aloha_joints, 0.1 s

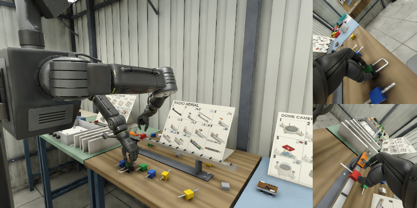R joints 88 12 -113 64 -48 43 121, 562 44 141, 1 0 -100, 0 100 0, 14, tips 14 23 103, 13 62 105, 6 37 53, -9 36 48, -18 34 43. L joints 82 19 -123 103 67 -21 7, 374 -51 40, 0 0 -100, -2 100 0, 11, tips 13 -21 105, 13 -53 106, 6 -36 62, -8 -34 55, -18 -33 50. Torso joints 831. Base. Camera -132 -663 454, 74 65 -17, 66 -75 -1
[1.425, 0.331, -2.153, 1.799, 1.161, -0.360, 0.125, 0.14, 0.013, -0.021, 0.105, 0.013, -0.053, 0.106, 0.006, -0.036, 0.062, -0.008, -0.034, 0.055, -0.018, -0.033, 0.050, 1.541, 0.208, -1.968, 1.119, -0.830, 0.746, 2.108, 0.18, 0.014, 0.023, 0.103, 0.013, 0.062, 0.105, 0.006, 0.037, 0.053, -0.009, 0.036, 0.048, -0.018, 0.034, 0.043, 0.831, 0.000, 0.000, 0.000]

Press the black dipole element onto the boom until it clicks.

[1.425, 0.331, -2.154, 1.798, 1.161, -0.360, 0.125, 0.00, 0.014, -0.034, 0.102, 0.015, -0.039, 0.101, 0.006, -0.036, 0.060, -0.008, -0.034, 0.053, -0.017, -0.034, 0.048, 1.543, 0.207, -1.967, 1.118, -0.828, 0.751, 2.109, 0.24, 0.013, 0.018, 0.104, 0.013, 0.062, 0.105, 0.005, 0.038, 0.059, -0.009, 0.033, 0.052, -0.017, 0.034, 0.047, 0.831, 0.000, 0.000, 0.000]
